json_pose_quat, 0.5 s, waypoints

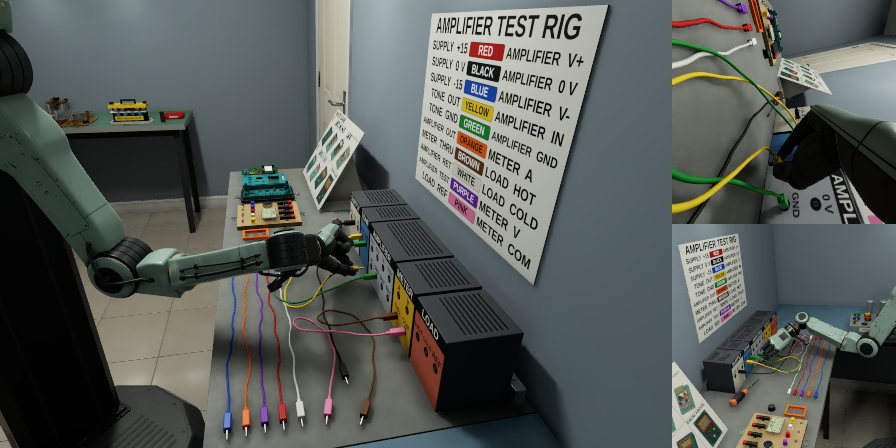R 558 421 49, 45 56 -70, -58 77 25, 0, tips 18 41 149, 22 67 150, 8 54 76, -14 52 67. Base. Camera 944 -334 576, -44 78 -44, 87 49 1
{"arm": {"position": [0.558, 0.421, 0.049], "rotation": [0.316, -0.248, 0.887, 0.228], "gripper": 0.000, "thumb": [0.018, 0.041, 0.149], "index": [0.022, 0.067, 0.150], "middle": [0.008, 0.054, 0.076], "ring": [-0.014, 0.052, 0.067]}, "base": [0.000, 0.000, 0.000]}

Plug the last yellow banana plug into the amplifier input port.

{"arm": {"position": [0.574, 0.435, 0.052], "rotation": [0.310, -0.275, 0.886, 0.206], "thumb": [0.021, 0.051, 0.146], "index": [0.023, 0.059, 0.147], "middle": [0.008, 0.053, 0.076]}, "base": [0.000, 0.000, 0.001]}
